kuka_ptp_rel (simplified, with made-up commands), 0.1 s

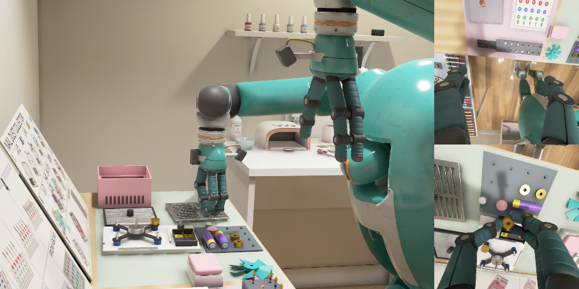R joints 85 57 -56 116 83 -99 -27, 438 -144 73, 1 -1 -100, -22 97 -1, 10, tips 0 -14 144, 12 14 146, -12 13 146. L joints 115 94 -56 114 -60 111 -35, 383 302 319, 0 0 -100, 0 -100 0, 126, tips 0 75 145, 12 -74 147, -12 -74 147. Torso joints 420. Base. Camera 746 1070 481, -25 -95 -21, -97 25 4

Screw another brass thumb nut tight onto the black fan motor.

R: PTP_REL {A1 1.88, A2 -2.31, A3 -0.55, A4 -6.94, A5 -0.49, A6 0.36, A7 -11.76}
R: GRIP(0.0)
R: SET_index({index_x 0.0, index_y 0.1, index_z 1.0})
L: PTP_REL {A1 0.02, A2 -0.01, A3 0.01, A4 0.03, A5 0.02, A6 0.01, A7 0.05}
